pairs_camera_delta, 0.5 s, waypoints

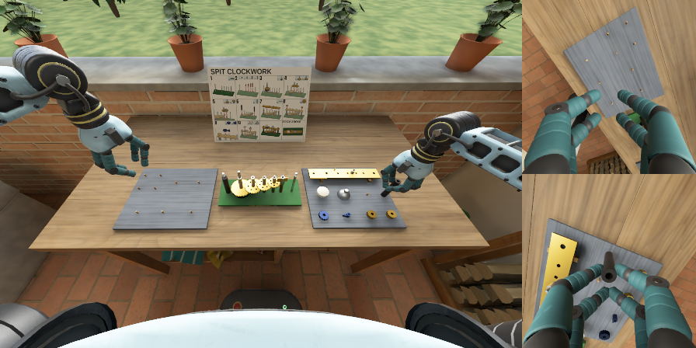R 425 35 564, 0 62 79, 39 73 -57, 11, tips 19 -14 131, 19 14 131, -19 5 130, -19 -5 130. L -333 -24 451, 0 62 79, 46 -70 55, 21, tips 19 19 131, 19 -18 131, -19 -19 131, -19 18 131. Base. Head 0 52. Camera 552, 0 -61 -79

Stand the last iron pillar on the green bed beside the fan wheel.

R: position x=-31 y=-21 z=-30 rotation rx=+0.0 ry=-7.0 rz=-8.8 grip=-11 thumb thumb_x=+0 thumb_y=+10 thumb_z=-4 index index_x=+0 index_y=-17 index_z=-7 middle middle_x=+0 middle_y=-14 middle_z=-7 ring ring_x=+0 ring_y=+14 ring_z=-7 | L: position x=+0 y=+0 z=+0 grip=+1 thumb thumb_x=+0 thumb_y=+1 thumb_z=+0 index index_x=+0 index_y=+0 index_z=+0 middle middle_x=+0 middle_y=+0 middle_z=+0 ring ring_x=+0 ring_y=+0 ring_z=+0 | base forward=+0 left=+0 turn_left=+0.0
